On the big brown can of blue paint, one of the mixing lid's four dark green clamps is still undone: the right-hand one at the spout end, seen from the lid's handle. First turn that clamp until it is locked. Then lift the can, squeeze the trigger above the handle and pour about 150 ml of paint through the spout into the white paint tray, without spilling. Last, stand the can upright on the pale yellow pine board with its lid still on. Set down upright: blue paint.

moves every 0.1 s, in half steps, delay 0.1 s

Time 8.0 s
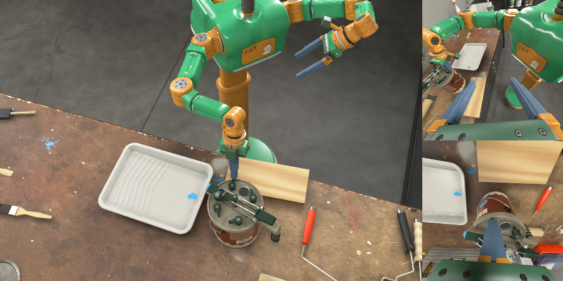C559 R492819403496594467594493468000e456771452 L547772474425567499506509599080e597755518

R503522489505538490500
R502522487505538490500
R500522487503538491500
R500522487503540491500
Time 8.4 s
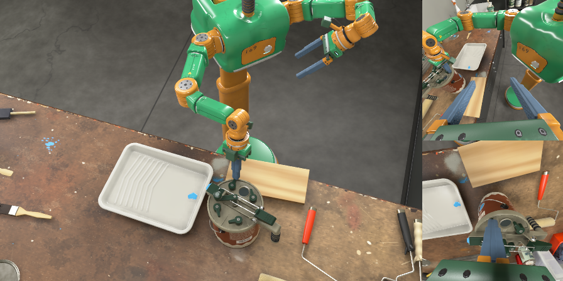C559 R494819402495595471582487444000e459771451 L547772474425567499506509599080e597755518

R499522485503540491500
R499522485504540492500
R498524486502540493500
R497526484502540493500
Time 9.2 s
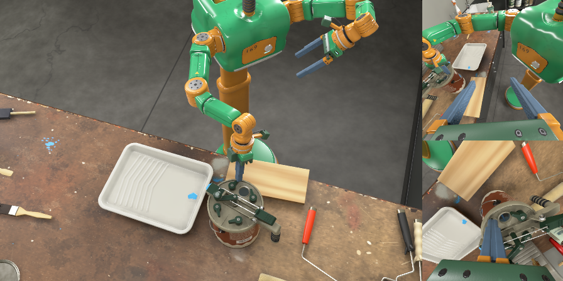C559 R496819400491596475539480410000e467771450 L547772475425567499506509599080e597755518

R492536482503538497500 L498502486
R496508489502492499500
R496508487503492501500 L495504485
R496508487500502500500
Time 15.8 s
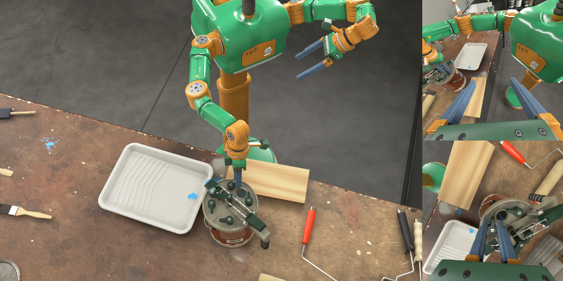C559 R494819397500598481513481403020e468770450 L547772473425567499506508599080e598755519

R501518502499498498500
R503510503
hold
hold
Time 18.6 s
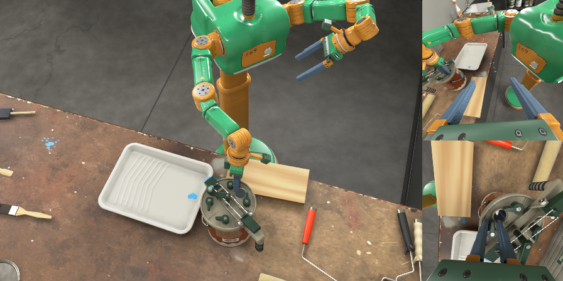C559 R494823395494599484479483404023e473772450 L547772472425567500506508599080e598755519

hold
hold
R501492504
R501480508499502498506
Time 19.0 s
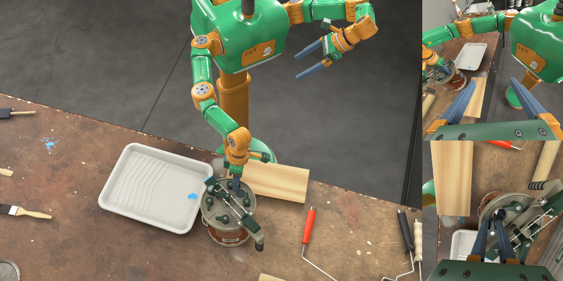C559 R494823395494598483480482404018e473772450 L546772473425567499507508599080e598755519

R498466513498504494500
R493462517498508492503
R485468519498516486500
R480476521497522478503
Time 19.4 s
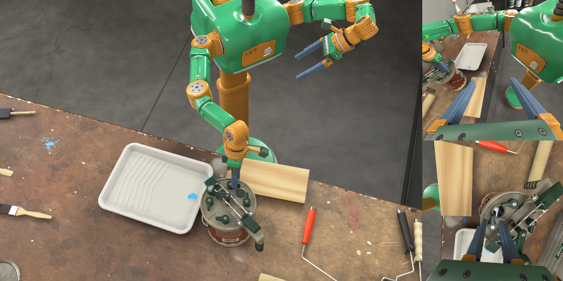C559 R493815398499598481473482406027e466769451 L546772473425567499507508599080e598755519

R478482522498526473500
R476486523497528472505
R475486521497528472500
R475486519498528473506
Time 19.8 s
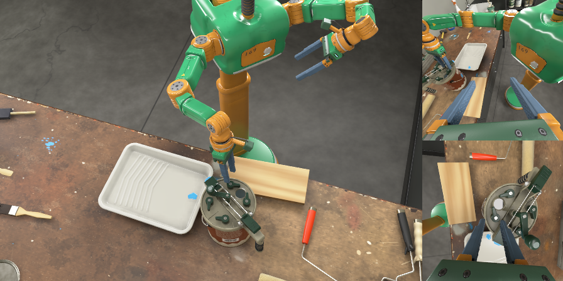C559 R487812401514596477452486413035e451771454 L546772473425567500507508599080e598755519

R473490513498528473500
R468492506497526472507
R461496498496526470500
R457498491496524470504
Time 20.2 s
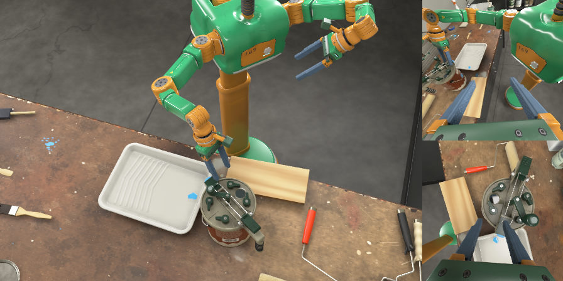C559 R482810403527592471436494423048e442773458 L546772473425567499507508599080e598755519

R458500488495524472500
R461500490496522476500
R470498493496516482500
R482498495498512488500
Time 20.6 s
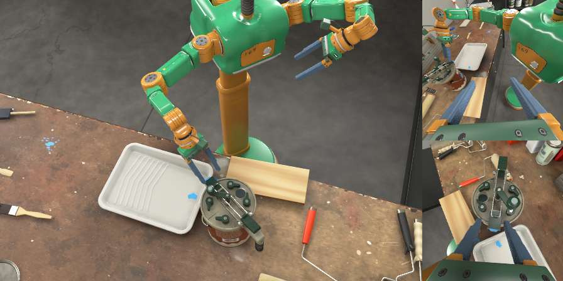C559 R473810400539585463425506434052e432775466 L546772473425567499507508599080e598755519

R491498499
R499500503499502498500
hold
R501500504
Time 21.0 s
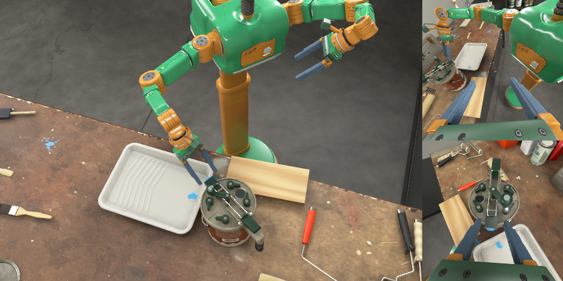C559 R472810399541583461423509437052e430776468 L546772473425567499506508599080e598755519

hold
hold
R503498503
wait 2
R503500503
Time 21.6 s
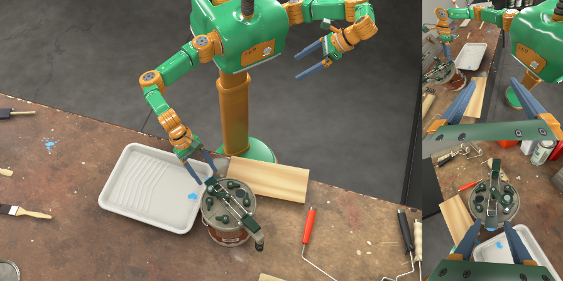C559 R472810399541583461423509437052e430776468 L546772473426567499507508599080e598755519

hold
hold
R503508501
R506518498
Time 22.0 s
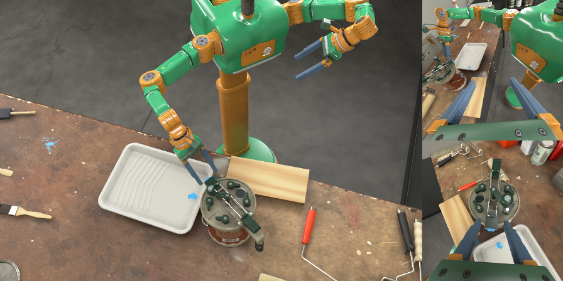C559 R472810399541583461423509437052e430776468 L546772473426567499507508599080e598755519

R509530495
R513538494
R515540493
R515534493
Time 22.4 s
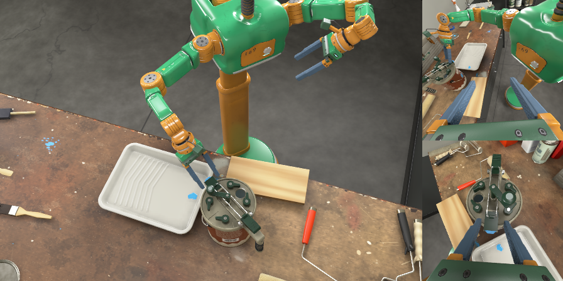C559 R473816397541583461423509437052e431777467 L546772473426567499506508599080e598755519

R511524494
R508514498
hold
hold
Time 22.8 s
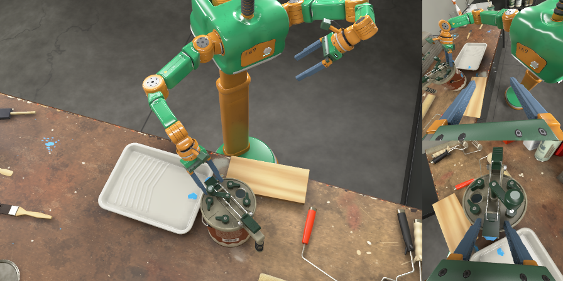C559 R476821395541583461423509437052e433779465 L546772473426567499506508599080e598755519

hold
R501498502500500500460
R501498502500500500460
R501498504500500500460
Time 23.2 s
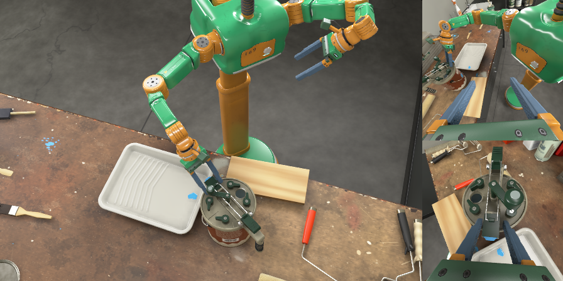C559 R476821395541583461423509437038e433779465 L546772473426567499507508599080e598755519

R501500504500500500490
R501500504500500500490
R501500504500500500490
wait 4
R506500504500506500500
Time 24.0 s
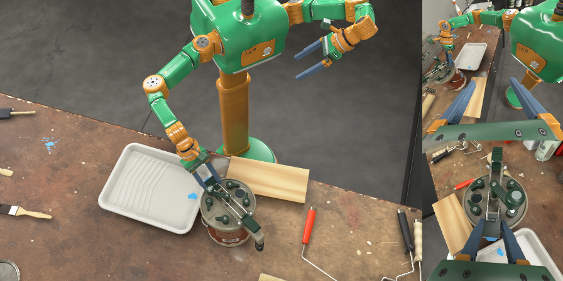C559 R476821395541583461423509437037e433779465 L546772473426567499507508599080e598755519

R511498509500514500500
R516498512500522500500
R520498517499528498500
R525498519501532497500
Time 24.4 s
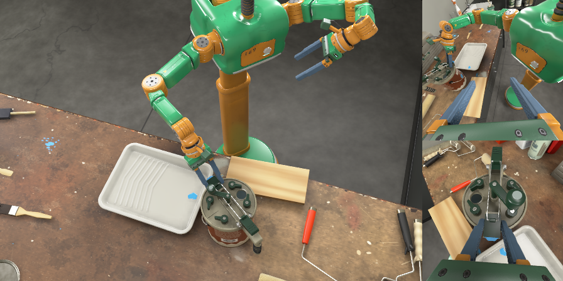C559 R478822396534583456416507447037e432778466 L546772473426567499507508599080e598755519

R528498520503536495500
R531498519502536493500
R534498521502536493500
R535498518502536493500
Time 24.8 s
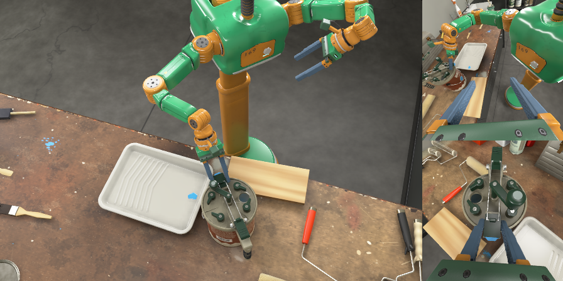C559 R483822399519583447403506474037e434779464 L546772472426567500507508599080e598755519

R536498514502536493500
R535498512500536494500e539496471
R535498512500536494500
R533496510499536492500
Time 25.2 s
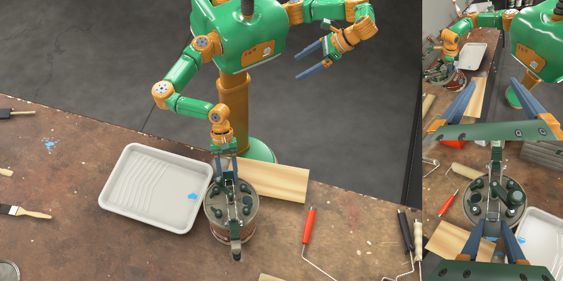C559 R488822400505583444400505499037e440779459 L546772472426567499507508599080e598755519

R534496508498536492500
R533496504498536494500
R533496504498536494500
R530496503498538494500
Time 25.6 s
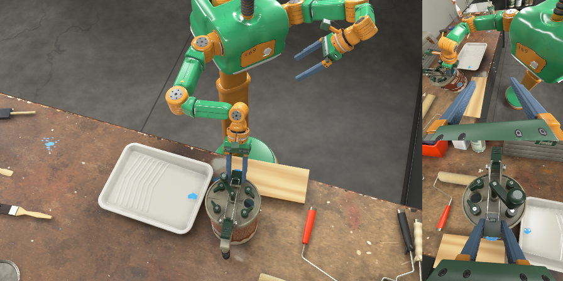C559 R494822400491583445403506525037e452778453 L546772472426567500507508599080e598755519

R530496501496538495500
R529496499496538495500
R528496497496538495500
R528496495496538495500
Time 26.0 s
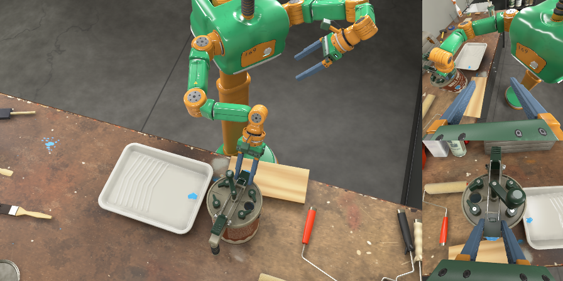C559 R500822399474583450416506554037e470778450 L546772472426567499507508599080e598755519

R527496493494536496500
R525496494495534497500
R523496495495532497500
R517496494495526497500
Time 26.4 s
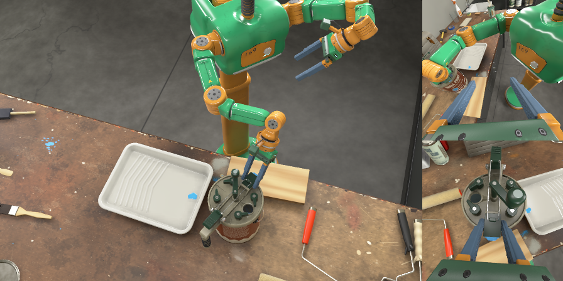C559 R505822397463583458432506573037e486777452 L546772472426567499506508599080e598755519

R512496498495518497500
R506496500
R504496501494504496514
hold
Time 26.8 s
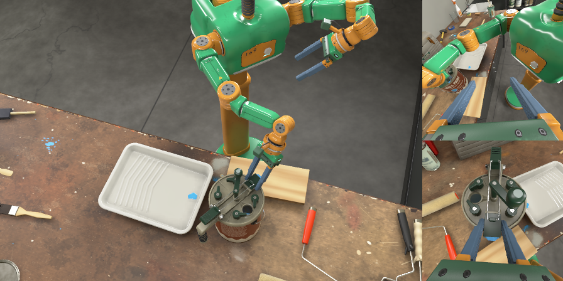C559 R506822397459583461438506578037e492776454 L546772472426567499507508599080e598755519

R503496501495500497500
hold
R497500503
R497494505
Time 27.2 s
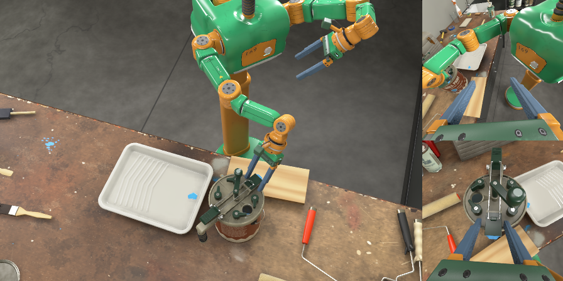C559 R507821396460582460438508578051e493776454 L547772473425567499506508599080e598755519

R501484510
R507472515
R510466518
R507468517
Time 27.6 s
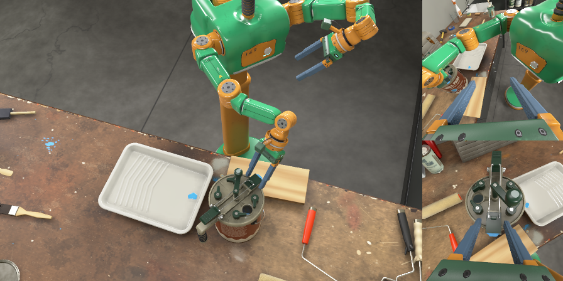C559 R509816398460582460438508578051e493774455 L546772473425567500507508599080e598755519

R504476513
R501488508
hold
hold
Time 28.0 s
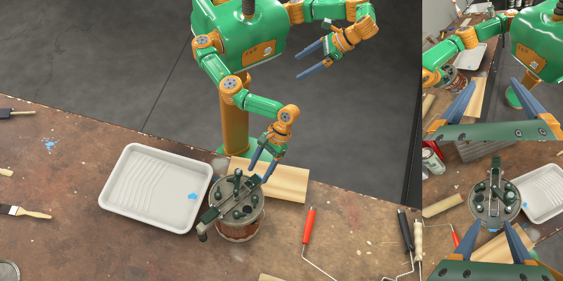C559 R510813399460582460438508578051e494772455 L547772473425567499507508599080e598755519

hold
hold
hold
R493500504
R491500505
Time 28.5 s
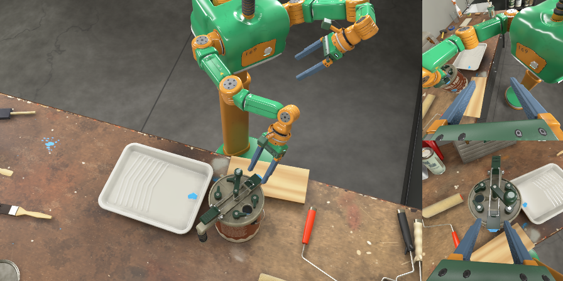C559 R510813399460582460438508578051e494772455 L546772473425567499507508599080e598755519

hold
hold
hold
hold
R496500506499496498500
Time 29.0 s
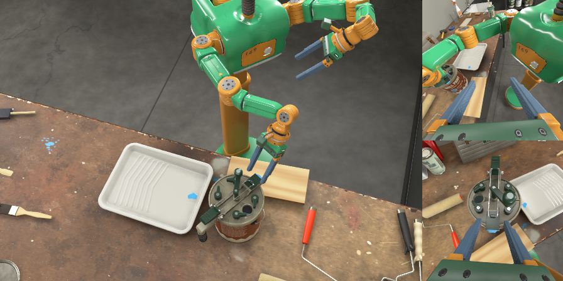C559 R509813399460582460438508578051e493772455 L546772473425567499506508599080e598755519

R492500509499492498500
R487498513501488496500
R486498515501484496500
R483496518500478494500e436498485
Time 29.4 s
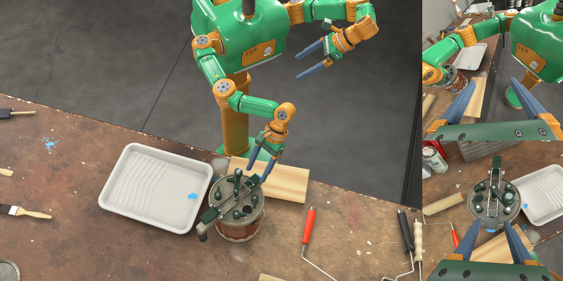C559 R508813400464583457434510575051e487773452 L547772473425567499507508599080e598755519

R480496521500472494500e427492488
R477496526502468493500e420486494
R476496531502466493500e418490501
R474496531501462491500e416498506
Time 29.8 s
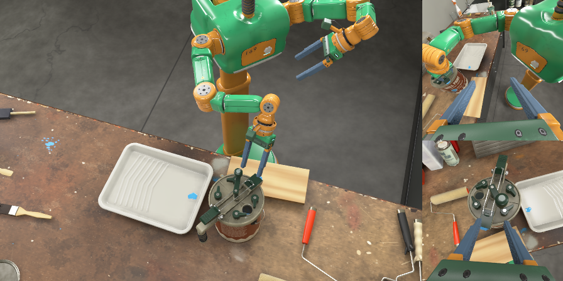C559 R505812404476584451422513561051e472772450 L546772473425567499506508599080e598755519

R476494531501462491500e418504512
R476496531501462491500e424502518
R477494533501462491500e426504524
R477494533502462493500
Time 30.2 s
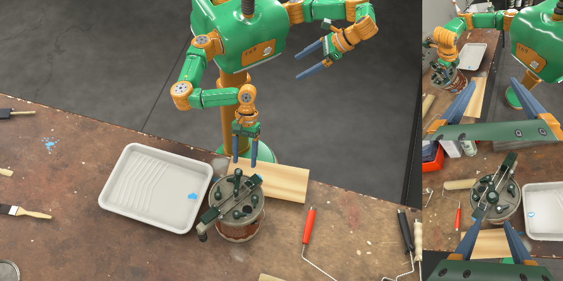C559 R499812411498584446408519534051e450772454 L546772473425567500507508599080e598755519

R476494531502462493500
R476494531501462491500
R476494531501462491500
R476494531499462492500
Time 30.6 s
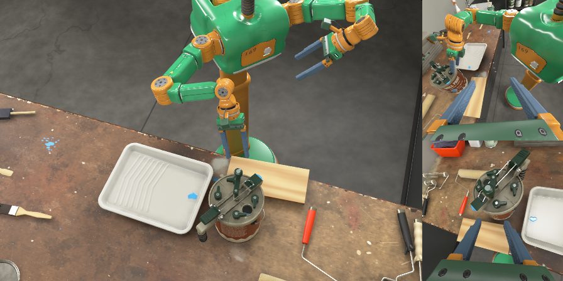C559 R495811417515584448404524511051e439773460 L546772473425567500507508599080e598755519

R475492527498464492500
R473488513494466494500
R468484498491470497500
R463480476484474497500
